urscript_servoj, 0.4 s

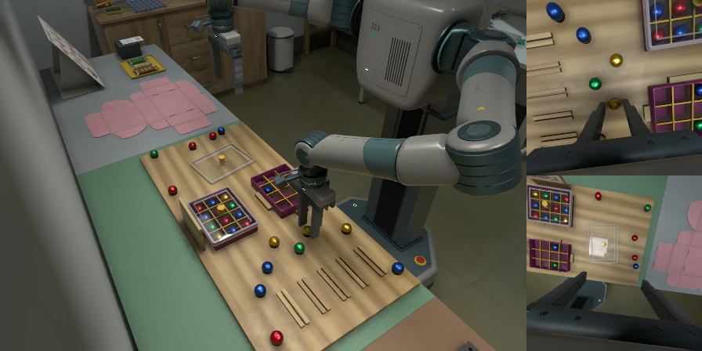R joints 97 57 -81 121 -79 101 -115, 500 -295 266, 0 0 -100, 0 -100 0, 128. L joints 93 38 -114 115 -98 69 -101, 526 178 41, 0 0 -100, 0 -100 0, 42. Torso joints 689. Base. Camera 965 698 791, -39 -66 -64, -85 53 -3
servoj([1.6846, 0.9939, -1.4098, 2.1121, -1.3851, 1.7568, -2.0004]) # right
rq_move(0) # right
servoj([1.6205, 0.6565, -1.9941, 2.0097, -1.7124, 1.1990, -1.7695]) # left
rq_move(171) # left
set_torso([0.689])
set_base([0.000, 0.000, 0.0000])

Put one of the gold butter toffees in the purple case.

servoj([1.6207, 0.6573, -1.9939, 2.0079, -1.7099, 1.1998, -1.7728]) # left
rq_move(211) # left
set_base([0.000, 0.000, -0.0002])
